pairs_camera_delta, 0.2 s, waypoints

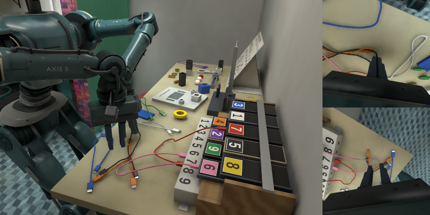R -117 93 621, -1 90 45, -92 16 -35, 20. L -98 82 872, 19 90 39, 24 -43 87, 2. Base. Camera 503, 1 -89 -45

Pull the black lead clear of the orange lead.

R: position x=-1 y=+0 z=+0 rotation rx=-0.2 ry=+0.1 rz=+0.0 | L: position x=+2 y=-49 z=-26 rotation rx=+0.1 ry=+0.0 rz=+0.0 grip=-2 | base forward=+0 left=+0 turn_left=+0.0
